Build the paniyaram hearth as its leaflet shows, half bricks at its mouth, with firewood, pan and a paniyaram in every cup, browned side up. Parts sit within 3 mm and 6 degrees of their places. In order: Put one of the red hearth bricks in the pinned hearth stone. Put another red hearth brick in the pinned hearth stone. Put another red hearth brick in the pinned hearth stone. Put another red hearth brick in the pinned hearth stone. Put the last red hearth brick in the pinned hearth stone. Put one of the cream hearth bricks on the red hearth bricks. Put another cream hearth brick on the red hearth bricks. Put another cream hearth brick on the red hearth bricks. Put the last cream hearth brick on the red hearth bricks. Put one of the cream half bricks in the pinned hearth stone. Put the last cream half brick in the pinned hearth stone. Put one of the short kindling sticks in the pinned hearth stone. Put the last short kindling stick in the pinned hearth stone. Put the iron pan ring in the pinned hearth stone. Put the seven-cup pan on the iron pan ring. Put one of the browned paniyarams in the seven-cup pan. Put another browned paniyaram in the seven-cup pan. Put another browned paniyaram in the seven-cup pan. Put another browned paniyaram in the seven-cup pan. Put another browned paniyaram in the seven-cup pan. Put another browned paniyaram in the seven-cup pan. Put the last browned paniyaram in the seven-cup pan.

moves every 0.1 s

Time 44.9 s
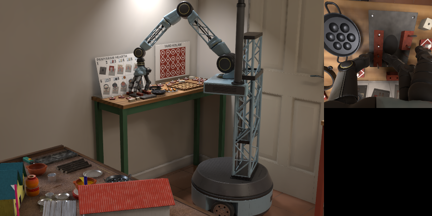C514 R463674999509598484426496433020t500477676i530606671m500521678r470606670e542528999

hold
R501500500
Rt500503499m500495499
Rt500501500m500498500
Rt500499500m500501500
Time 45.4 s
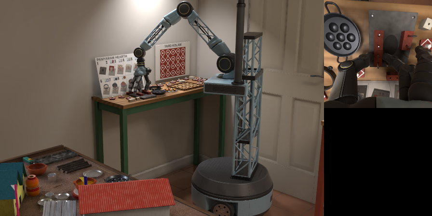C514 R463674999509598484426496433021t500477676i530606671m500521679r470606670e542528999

hold
Rt500499500
Rt500498500m500501500
Rt500496500m500503500
Rt500495500m500504500
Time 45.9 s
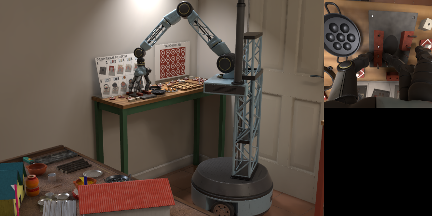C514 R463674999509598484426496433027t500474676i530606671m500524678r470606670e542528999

Rt500497500i500506496r500506496
Ri500512492r500512492
Ri500514490r500515490
Rt500500499i500512491r500512491
R500497500i500508493r500508494
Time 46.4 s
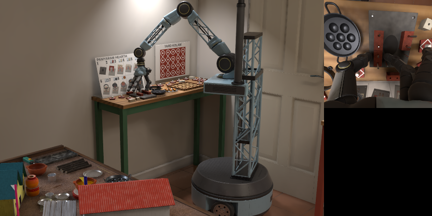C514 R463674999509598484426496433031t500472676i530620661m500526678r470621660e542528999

R500486500i500506496
R502474501t500499500m500501500r500503498
R511466509501503501500t500496500m500504500
R522468518502505501500t500492500m500508499
R535479528502508501500t500489500m500510499
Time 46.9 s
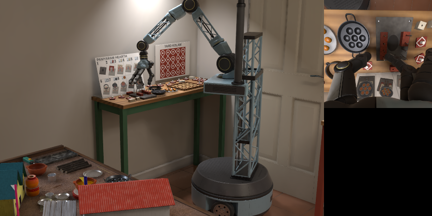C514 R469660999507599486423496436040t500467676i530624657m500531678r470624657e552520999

R545493535502510501500t500490500m500510500
R550501539502511501500
R550503539503511501500
R550503538503511501500
R549504538503510501500
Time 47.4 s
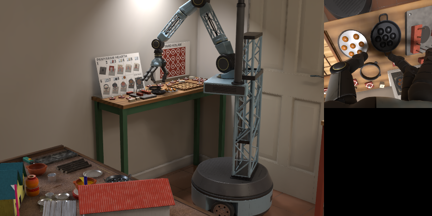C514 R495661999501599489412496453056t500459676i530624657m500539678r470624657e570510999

R550503539504510501500
R550504538504511501500
R549503537504511501500
R549503538504511500500
R549504538503511500500
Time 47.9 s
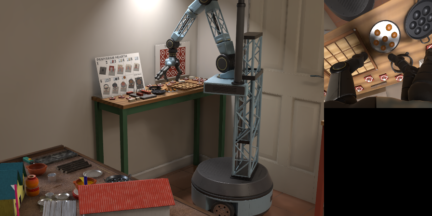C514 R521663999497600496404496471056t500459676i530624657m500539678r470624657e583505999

R549504538503511500500
R549504539504511500500
R549504538504511500500
R549503538504511499500
R550503539504511499500
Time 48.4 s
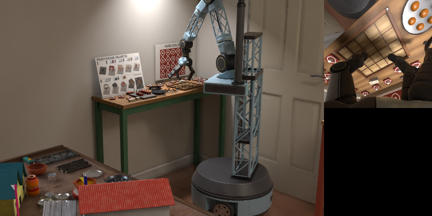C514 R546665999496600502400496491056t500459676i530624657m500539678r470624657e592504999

R549504538504511499500
R548504538505511499500
R548504538505511499500
R548503539504511499500
R549504539504511499500
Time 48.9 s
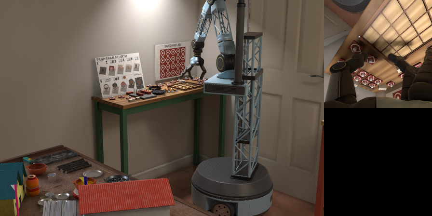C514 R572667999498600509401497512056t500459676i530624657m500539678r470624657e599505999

R549504539504511499500
R548504538504511499500
R548504538504511499500
R549505538504511498500
R548504539504511498500
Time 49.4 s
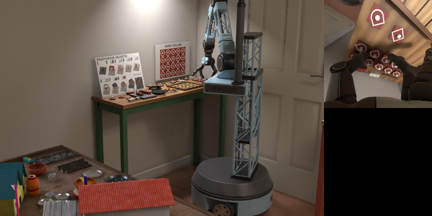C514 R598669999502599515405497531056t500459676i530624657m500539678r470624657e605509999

R547503538504511498500
R545503536504510498500
R536503529503508498500
R525502520502505498500
R513501510502503499500
